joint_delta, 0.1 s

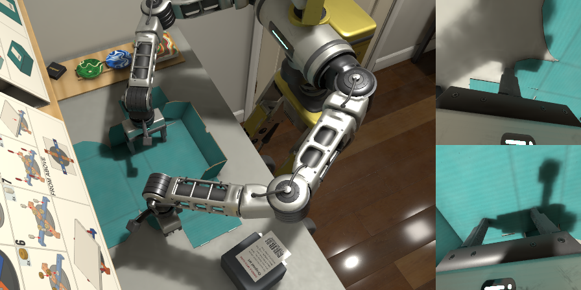R joints 78 20 -95 80 81 -79 -31, 481 -67 15, 0 0 -100, 100 5 0, 90. L joints 77 34 -91 73 81 -79 43, 529 208 17, 0 1 -100, 5 -100 -1, 0. Torso joints 390. Base. Camera 604 644 1037, -25 -50 -83, -90 43 2

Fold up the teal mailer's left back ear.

R487496493489493515497501 L511496509505510488502501 T499 B500500500
